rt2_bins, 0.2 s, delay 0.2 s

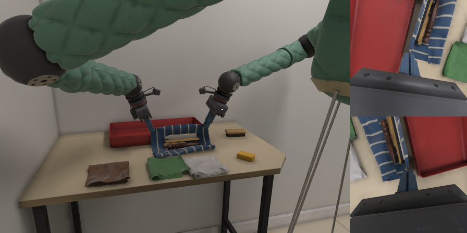R 630 -62 85, 34 24 -91, 86 -47 20, 3. L 746 148 85, -2 -41 -91, -90 40 -16, 2. Base. Camera -55 697 417, 73 -62 -28, -65 -76 0

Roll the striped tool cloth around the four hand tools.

0 124 131 127 125 122 126 255 123 130 127 125 123 129 255 128 128 128
